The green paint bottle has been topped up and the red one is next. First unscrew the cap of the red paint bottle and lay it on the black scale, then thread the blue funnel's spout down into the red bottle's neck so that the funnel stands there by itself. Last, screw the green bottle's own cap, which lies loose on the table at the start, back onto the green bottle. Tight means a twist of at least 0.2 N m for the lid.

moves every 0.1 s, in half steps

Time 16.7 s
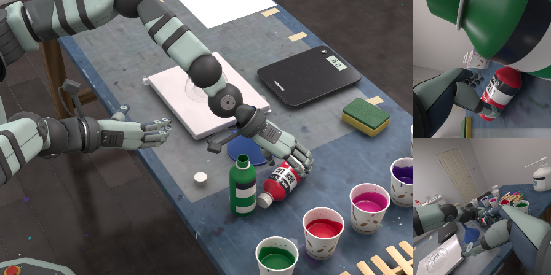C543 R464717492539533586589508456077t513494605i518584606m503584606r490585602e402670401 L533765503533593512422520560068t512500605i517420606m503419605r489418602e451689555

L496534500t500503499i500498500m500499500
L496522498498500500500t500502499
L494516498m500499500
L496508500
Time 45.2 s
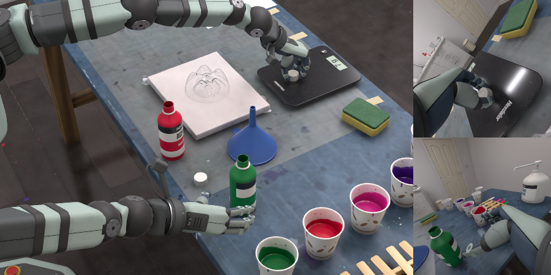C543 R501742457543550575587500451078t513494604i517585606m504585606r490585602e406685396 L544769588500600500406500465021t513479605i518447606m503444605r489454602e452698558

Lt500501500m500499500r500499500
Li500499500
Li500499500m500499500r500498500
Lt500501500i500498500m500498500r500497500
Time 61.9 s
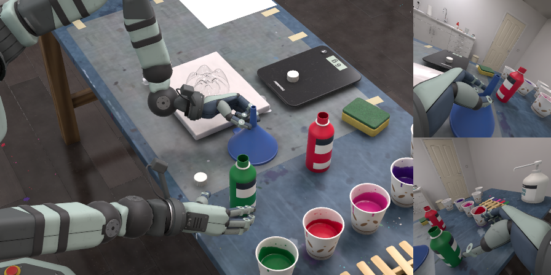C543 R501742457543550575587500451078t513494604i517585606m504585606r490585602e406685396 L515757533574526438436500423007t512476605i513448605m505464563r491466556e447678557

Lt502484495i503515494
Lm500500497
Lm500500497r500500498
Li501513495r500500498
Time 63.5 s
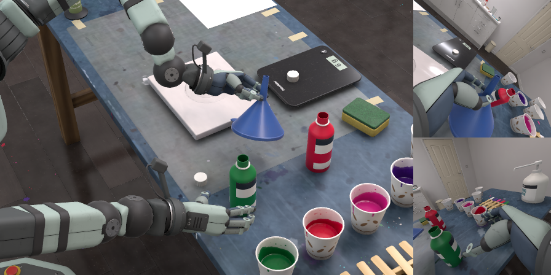C543 R501742457543550575587500451078t513494604i517585606m504585606r490585602e406685396 L521736531582517446457455421006t513474604i513449605m505462553r491464547e438678580

L518466484444474523500
L518474486442476521500
L518474488442476521500
L518478488442478519500
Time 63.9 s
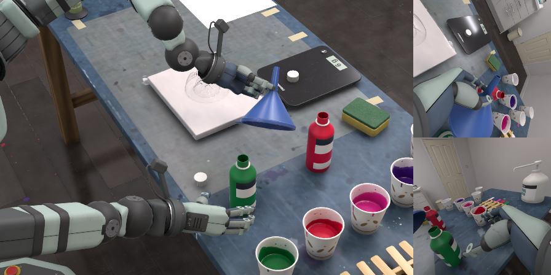C543 R501742457543550575587500451078t513494604i517585606m504585606r490585602e406685396 L526730529589510456481420443006t513474604i513449605m505462552r491464547e438677579

L518480484440480517500
L520484486438480515500
L520484486438482513500
L520486486436484511500
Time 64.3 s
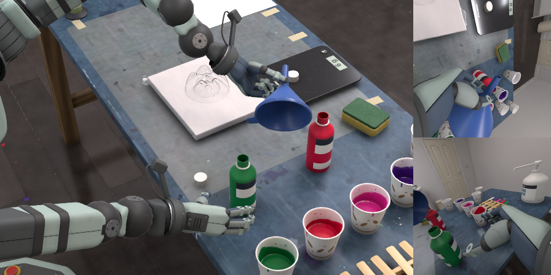C543 R501742457543550575587500451078t513494604i517585606m504585606r490585602e406685396 L531726526594502467497402483006t513474604i513449605m505462552r491464547e439680580

L518488486438484509500
L520490486438484507500
L520492486436486505500
L520494486434488503500
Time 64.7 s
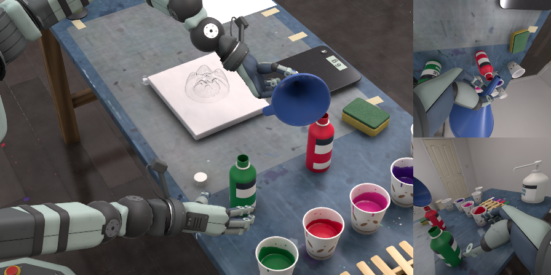C543 R501742457543550575587500451078t513494604i517585606m504585606r490585602e406685396 L537724524598495479501404529006t513474604i513449605m505462552r491464547e439686583

L520494486434490501500
L520494486436490497500
L520496486434492495500
L520496486434494493500
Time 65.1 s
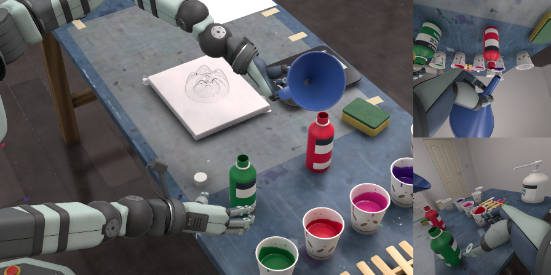C543 R501742457543550575587500451078t513494604i517585606m504585606r490585602e406685396 L542722522599487492496429570006t513474604i513449605m505462552r491464547e439695586

L522498486434494493500
L522498484434496491500
L522498484436496487500
L520502486438496485500
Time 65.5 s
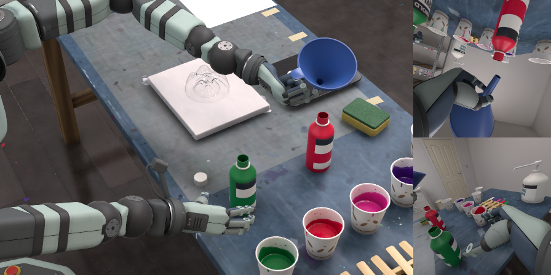C543 R501742457543550575587500451078t513494604i517585606m504585606r490585602e406685396 L548722520598479504490470595006t513474604i513449605m505462552r491464547e442706583

L518510486442498485500
L510516488460500489500
L500516492482500494500e511550464
L494508498t503485495i502512496
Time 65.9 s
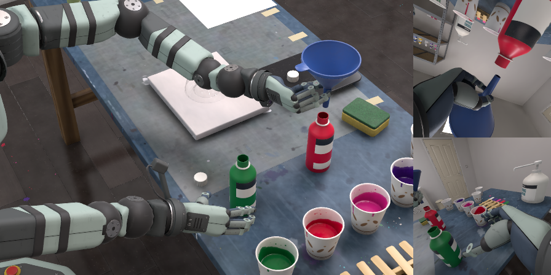C543 R501742457543550575587500451078t513494604i517585606m504585606r490585602e406685396 L551724518596475512488499599006t513474604i513449605m505462552r491464547e445717577

L494504500
L496498498500498498500
hold
L496498498500500500500
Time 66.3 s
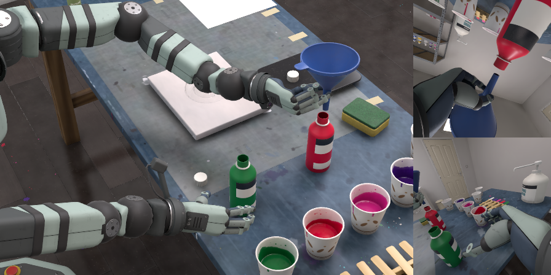C543 R501742457543550575587500451078t513494604i517585606m504585606r490585602e406685396 L551725518596474513487500599006t515474604i513449605m505462552r491464547e445718576

L494498498
hold
L494500496502500500500
L494504494508500500500t500486495i502514495
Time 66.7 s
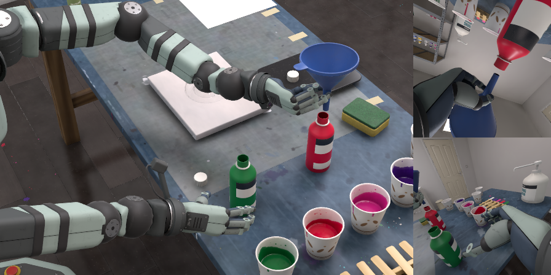C543 R501742457543550575587500451078t513494604i517585606m504585606r490585602e406685396 L551725518596474512487499599006t515474604i513449605m505462552r491464547e445718576

L492508492510500500500
L490508494512500502500
L492508494512500502500
L494506494514500500500
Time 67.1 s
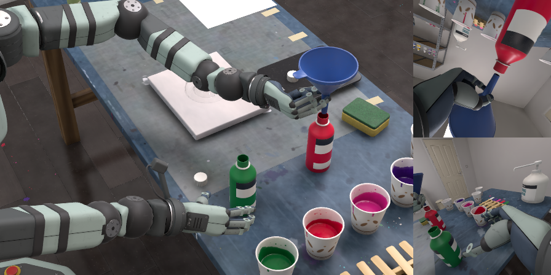C543 R501742457543550575587500451078t513494604i517585606m504585606r490585602e406685396 L550727517596474510487491599005t514474604i513449605m505462552r491464547e445717577

L494504490520500502500
L496502488526500503500
L496502490526500503500
L496504488524500502500
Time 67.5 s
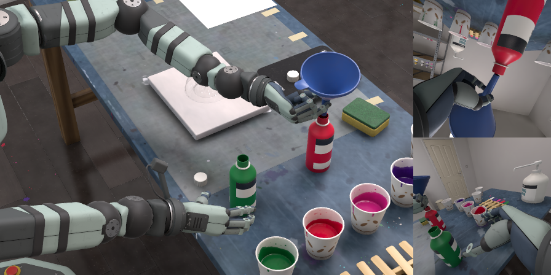C543 R501742457543550575587500451078t513494604i517585606m504585606r490585602e406685396 L551728515597475506487475596005t514474604i513449605m505462552r491464547e445713577

L496506490520500502500
L496506492512500502500
L496506496
L496504496
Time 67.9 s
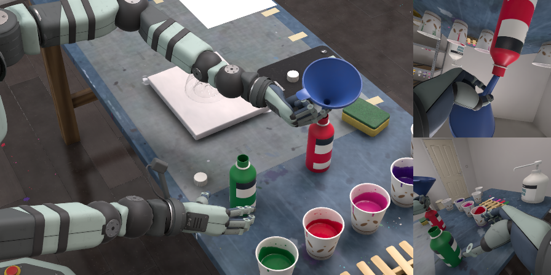C543 R501742457543550575587500451078t513494604i517585606m504585606r490585602e406685396 L551730513597475504488466593005t514474604i513449605m505462552r491464547e446711576

L496502494
L496502494
L494502494498500500500
L494502500490500500500
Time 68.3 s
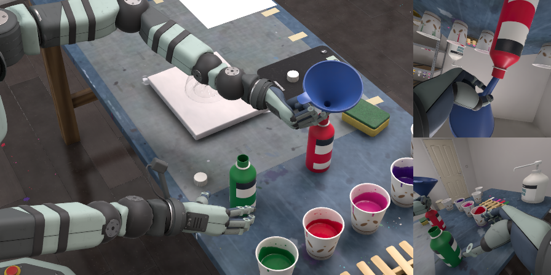C543 R501742457543550575587500451078t513494604i517585606m504585606r490585602e406685396 L551731513597476504488466593006t513474604i513449605m505462552r491464547e446712576

L494500504482500498500
L494502510478500496500
L494502510476500496500
L494502510478500496500
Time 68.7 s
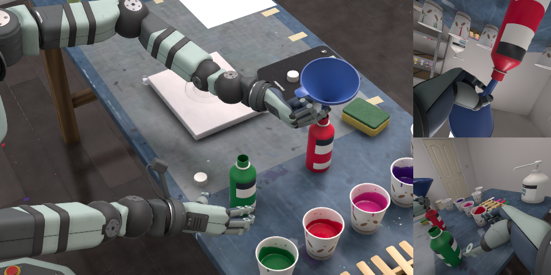C543 R501742457543550575587500451078t513494604i517585606m504585606r490585602e406685396 L551731515596475508487480597006t513474604i513449605m505462552r491464547e445716576

L494502508478500498500
L494504506480500498500
L494506504484500498500
L494508502490500498500
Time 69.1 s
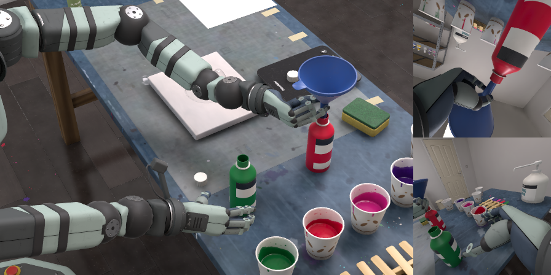C543 R501742457543550575587500451078t513494604i517585606m504585606r490585602e406685396 L550732516596474511487495599006t513474604i513449605m505462552r491464547e445720575

L496510502t500486496
L496508500
L494508498
L494508498
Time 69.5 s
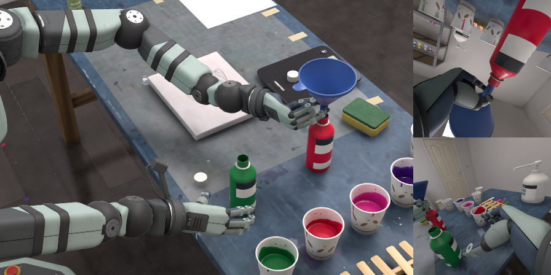C543 R501742457543550575587500451078t513494604i517585606m504585606r490585602e406685396 L550734517596474512487497599006t512474604i513449605m505462552r491464547e445722574

L494508498
L496508498
L496508498
L494506498
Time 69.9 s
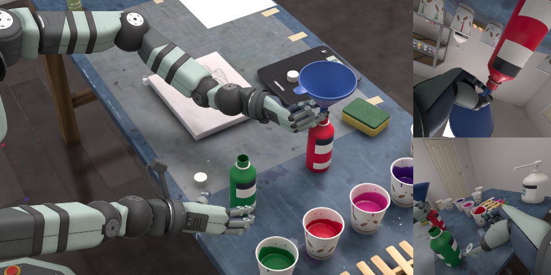C543 R501742457543550575587500451078t513494604i517585606m504585606r490585602e406685396 L550736517596474512487497599006t511474604i513449605m505462552r491464547e445723573

L494498498t503486495
R496500500
hold
hold
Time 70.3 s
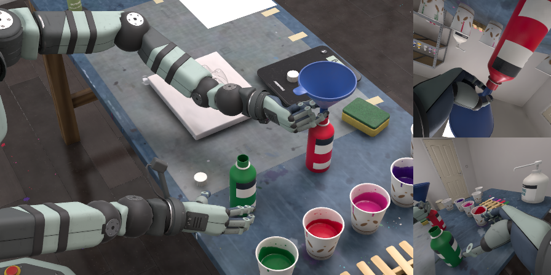C543 R501742458543550575587500451078t513494604i517585606m504585606r490585602e406685396 L550736517596474512487497599005t512474604i513449605m505462552r491464547e445723573

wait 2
Lt502490497i502511497
Lt501496499i501504499
Lt500501500i500499500
hold
L494498500t500501500
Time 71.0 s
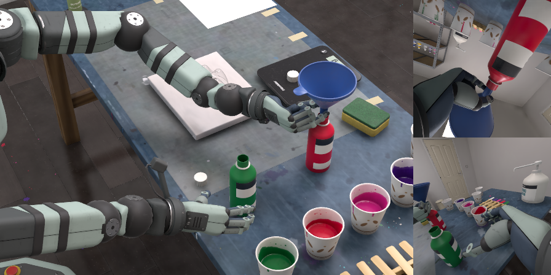C543 R501742458543550575587500451078t513494604i517585606m504585606r490585602e406685396 L550736517596474512487496599008t512475604i513447605m505462552r491464547e445723573

Li500499500
Lt500503500i500497500
Lt500507500i500492500m500501502r500501502
Lt501510500i500490500m500500505r500502505
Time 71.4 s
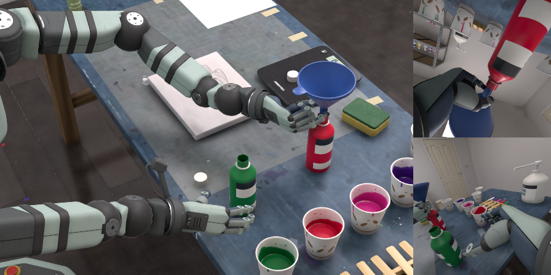C543 R501742458543550575587500451078t513494604i517585606m504585606r490585602e406685396 L550736517596474512487496599012t512478604i513444605m505463553r491464547e445723574

Lm500500505r500502506
Lm500500505r500501505
Lm500500505r500500504
L494498498
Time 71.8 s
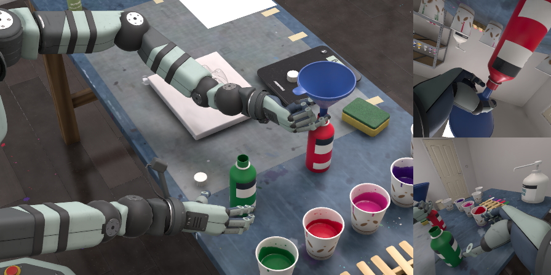C543 R501742458543550575587500451078t513494604i517585606m504585606r490585602e406685396 L550736517596474512487496599024t513486604i513436605m505463559r492466554e445723574

L488498498m500500503
L478498496
L458496493
L436496491502500498500
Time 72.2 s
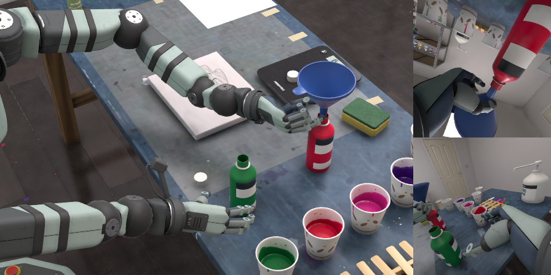C543 R501742457543550575587500451078t513494604i517585606m504585606r490585602e406685396 L546736516596474512487496599024t513486604i513436605m505463562r492466555e444722576

L410490488508504496500
L394486488518512494500
L408484490536524489500
L434488495552532483500
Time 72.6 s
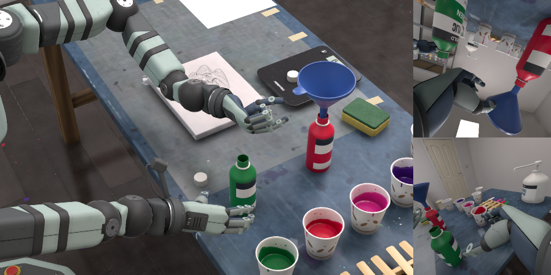C543 R501741458543550575587500451078t513494604i517585606m504585606r490585602e406685396 L527733514595470499495483598024t513486604i513436605m505463562r492466555e437718588

L452492497560538477500
L460494499560540475500
L464494499561540471500
L466494499559538471500
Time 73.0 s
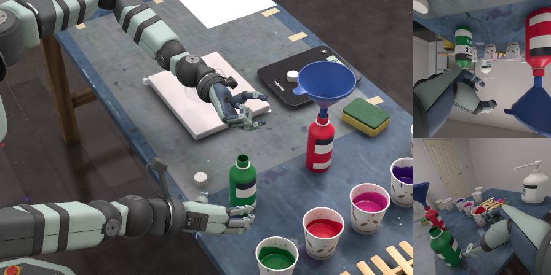C543 R501742458543550575587500451078t513494604i517585606m504585606r490585602e406685396 L518732512583462458514442580024t513486604i513436605m505463562r492466555e431708596

L470496501557538469500
L472498499555538467500
L474500497555540465500
L474498497553540465500
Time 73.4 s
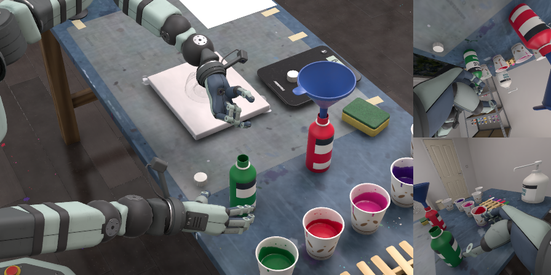C543 R501742458543550575587500451078t513494604i517585606m504585606r490585602e406685396 L512732511557470424514412545024t513486604i513436605m505463562r492466555e430701598

L474498497555540465500
L476500498553538465500
L476502496553538465500e523462468
L476504494553538465500e523456462
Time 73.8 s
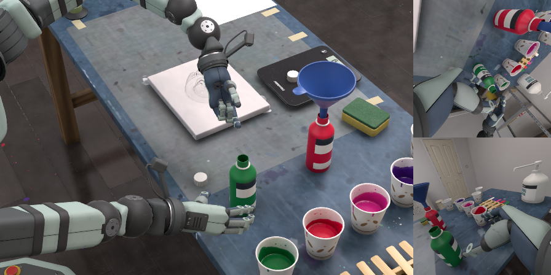C543 R501742458543550575587500451078t513494604i517585606m504585606r490585602e406685396 L506733511526493404497400506024t513486604i513436605m505463562r492466555e431691595

L476506494555538465500e523448456
L476506492555538465500
L474508491557538465500
L472512489557538467500
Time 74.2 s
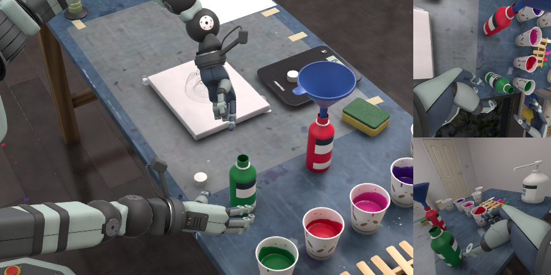C543 R501742458543550575587500451078t513494604i517585606m504585606r490585602e406685396 L501735509501529404469409472024t513486604i513436605m505463562r492466555e434678586

L472512489557536469500
L472514489559536469500
L472516487561534471500
L472520485563532473500
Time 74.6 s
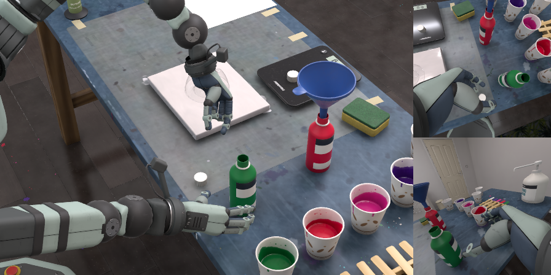C543 R501742458543550575587500451078t513494604i517585606m504585606r490585602e406685396 L495740509489568427440437451024t513486604i513436605m505463562r492466555e434665573

L470522485563530473500
L470524485564528475500
L468528483566522477500
L468536483566518479500
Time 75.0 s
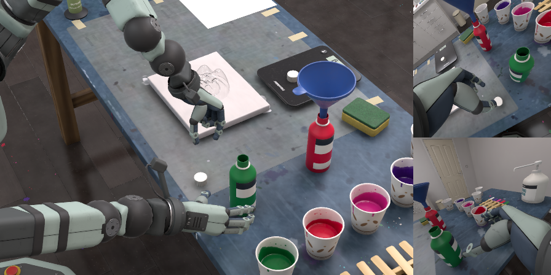C543 R501742458543550575587500451078t513494604i517585606m504585606r490585602e406685396 L490745507492595469421475444024t513486604i513436605m505463562r492466555e434655549

L472560485556514483500
L480582488540510489500
L488582494522506494500
L494564500
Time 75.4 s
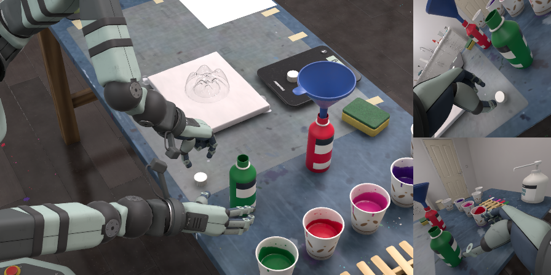C543 R501742457543550575587500451078t513494604i517585606m504585606r490585602e406685396 L487760506500600500415500447024t513486604i513436605m505463562r492466555e437661526

R496500500 L494536500
hold
hold
hold
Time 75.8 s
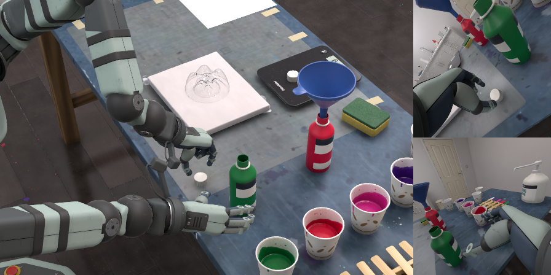C543 R501742458543550575587500451078t513494604i517585606m504585606r490585602e406685396 L486764506500600500415500447024t513486604i513436605m505463562r492466555e438664525

hold
hold
Lt500501501i500498500m500500501
Lt500506501i500492501m499500510r500501504
Lt500514501i502486501m499492527r500500521
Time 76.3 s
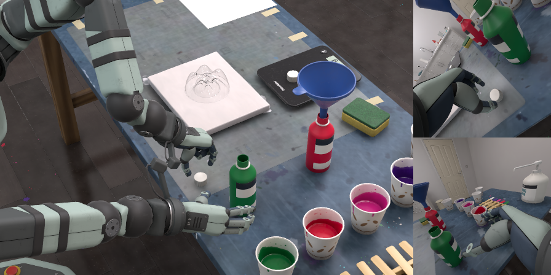C543 R501742457543550575587500451078t513494604i517585606m504585606r490585602e406685396 L486764506500600500415500447029t513489605i513431606m505464567r492467557e438664525

Lt500520499i504480499m498468540r498478543
Lt500519498i504483498m499449533r497454543
Li502489498m499454517r497445526
Li502495499m500477503r500461506
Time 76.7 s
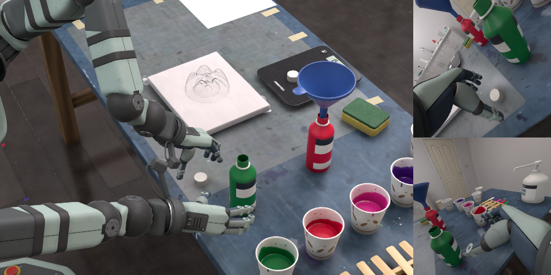C543 R501742457543550575587500451078t513494604i517585606m504585606r490585602e406685396 L487764506500600500415500447081t513509603i517411604m503416606r489421604e438664525

Lm500490499r501484498
Li501500500r501494498
hold
hold
Lr500499500
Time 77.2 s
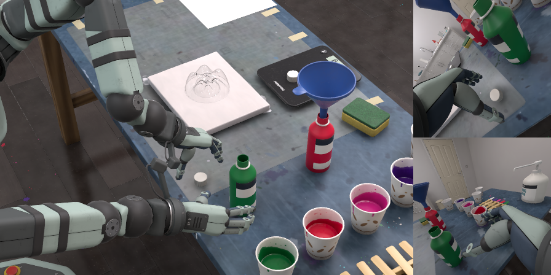C543 R501742457543550575587500451078t513494604i517585606m504585606r490585602e406685396 L487764506500600500415500447081t513510603i518411604m503410605r490410602e438664525

hold
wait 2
L498514500t500492501i500505501m500503500r500504500
L500526502t500489501i500509501m500507500r500507500
L500530502t500487501i500511501m500510500r500510500
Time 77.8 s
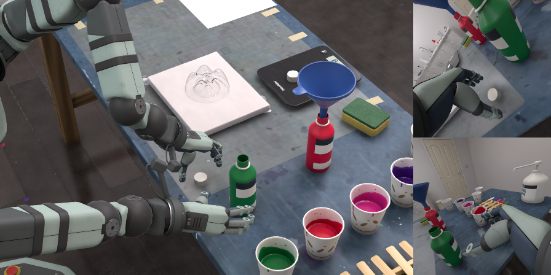C543 R501742457543550575587500451078t513494604i517585606m504585606r490585602e406685396 L487768507500600500415500447073t513502604i518418605m503415605r490415602e440666524

L500528500t500488500i500511500m500511500r500511500
L496524498t500494500i500511500m500511500r500511500
L496520498t500494500i500504500m500511500r500506500
L496514500t500496500i500504500m500505500r500505500
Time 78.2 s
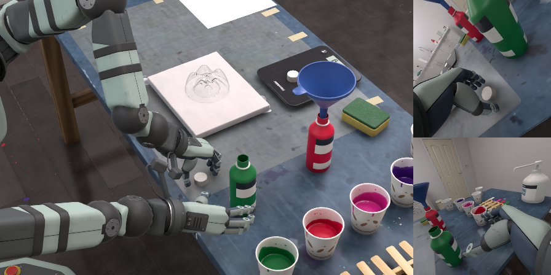C543 R501742457543550575587500451078t513494604i517585606m504585606r490585602e406685396 L487773507500600500415500447052t513493604i518428605m504428605r490426602e441669523

L496510500t500498500i499500500m500501500r500504500
L496506498t500494500i500504500m500499500
Lt500499500i500501500m500501500r500501500
Lt500496500i500502500r500501500
Lt500501500m500503500
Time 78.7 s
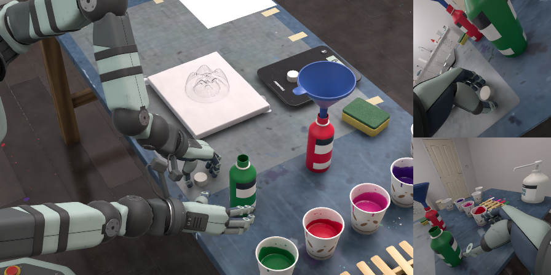C543 R501742457543550575587500451078t513494604i517585606m504585606r490585602e406685396 L487774507500600500415500447046t513489604i517431605m504429605r490430602e442670523

Lt500499500i500501500m500501500r500502500
Lt500496500i500505500m500504500r500505500
Lm500505500
Lt500496500i500505500r500505500
Lt500496500i500505500m500505500r500505500
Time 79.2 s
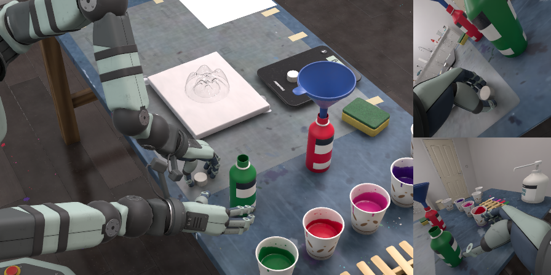C543 R501742457543550575587500451078t513494604i517585606m504585606r490585602e406685396 L487774507500600500415500447038t513485604i517435605m504434605r490435602e442670523

Li500505500m500505500r500505500
Lt499497500i500506500m500505500r500505500
Lt499497500i500506500m500505500r500505500
Lt500496500i500506500m500505500r500505500
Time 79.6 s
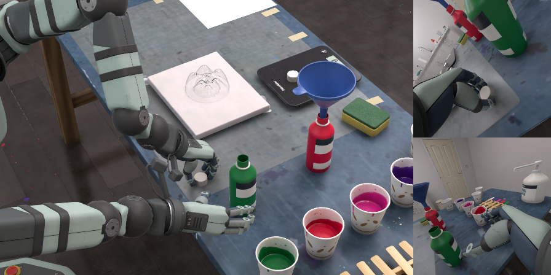C543 R501742457543550575587500451078t513494604i517585606m504585606r490585602e406685396 L487774507500600500415500447029t513482604i517442606m504440605r490441602e442670523

Lt500496500i500506500m500505500r500505500
Lt500501500i500501500m500505500r500505500
Lm500505500r500505500
Lm500505500r500505500
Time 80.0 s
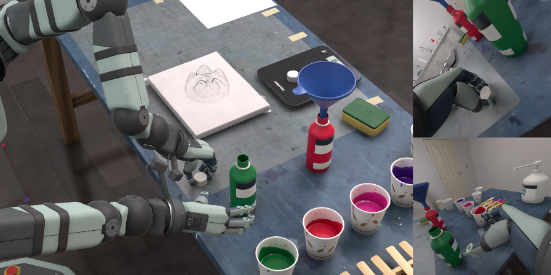C543 R501742457543550575587500451078t513494604i517585606m504585606r490585602e406685396 L487774507500600500415500447025t512482605i517444606m504445605r490447602e442670523

Lt500498500i500503500m499500500r500505500
Lt501489498i500507498m500501499r500503500
Lt502481495i500511497m500503498
Lt502480495i500511497m500505498
